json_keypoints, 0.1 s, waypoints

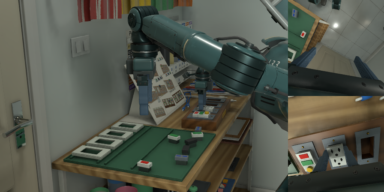R 280 -585 884, 0 0 -100, -26 -97 -1, 43. L 462 207 1122, 0 0 -100, 0 100 0, 110. Base. Camera 373 1166 1396, 9 -96 -26, -100 -9 -3
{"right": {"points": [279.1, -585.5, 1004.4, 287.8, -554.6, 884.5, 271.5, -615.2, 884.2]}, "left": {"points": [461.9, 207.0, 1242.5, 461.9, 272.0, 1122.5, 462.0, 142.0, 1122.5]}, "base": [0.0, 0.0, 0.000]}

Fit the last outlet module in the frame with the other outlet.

{"right": {"points": [279.9, -585.1, 1000.4, 286.4, -559.3, 880.4, 272.8, -610.6, 880.4]}, "left": {"points": [461.9, 206.7, 1241.7, 461.9, 271.7, 1121.7, 462.0, 141.7, 1121.7]}, "base": [-0.4, 0.2, 0.000]}
